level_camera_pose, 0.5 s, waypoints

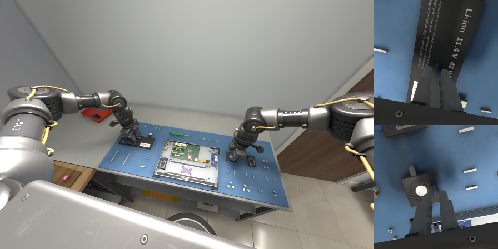R 255 624 326, -1 100 0, -19 0 -98, 13. L -324 637 462, 0 100 0, 20 0 98, 13. Base. Head 14 48. Camera 694, 0 74 67, 100 0 0
R564656332499600500481500402013 L419659365500600500520500598013 B500500500 E500500

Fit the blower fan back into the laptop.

R564659332500600500481500402013 L419659366 E499500
